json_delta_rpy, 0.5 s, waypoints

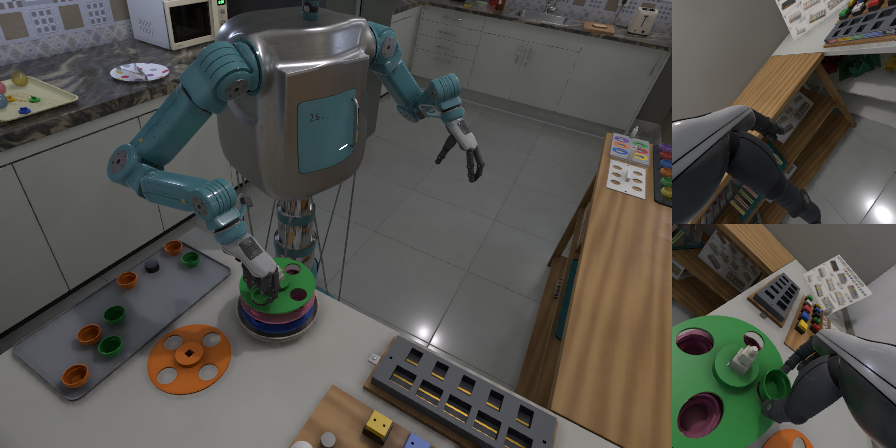R 324 -364 963, 0 0 -100, 99 16 0, 27, tips 15 18 124, 15 75 125, 6 45 63. L 360 283 1053, 0 0 -100, -100 0 0, 96, tips 15 12 123, 21 -106 124, 4 -106 125. Base. Camera 842 -706 1632, -54 58 -61, 69 72 8

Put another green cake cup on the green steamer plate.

{"right": {"position": {"x": -0.1, "y": -1.0, "z": -10.0}, "grip": 0.36, "thumb": {"thumb_x": -0.1, "thumb_y": -5.6, "thumb_z": 0.0}, "index": {"index_x": 0.0, "index_y": 5.2, "index_z": -0.1}, "middle": {"middle_x": 0.0, "middle_y": -2.0, "middle_z": 7.1}}, "left": {"position": {"x": 0.1, "y": 0.0, "z": 0.1}}, "base": {"forward": 0.1, "left": 0.1, "turn_left": 0.0}}
